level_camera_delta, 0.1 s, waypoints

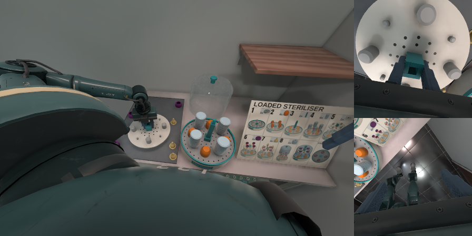R 394 239 97, 0 100 0, 80 0 -59, 110. L -153 507 389, 0 100 0, 99 0 12, 31. Base. Head 36 49. Camera 596, 0 75 66, 100 0 0

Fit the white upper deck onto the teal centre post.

R500500500 L517473497500498500490 B500500500 E498499
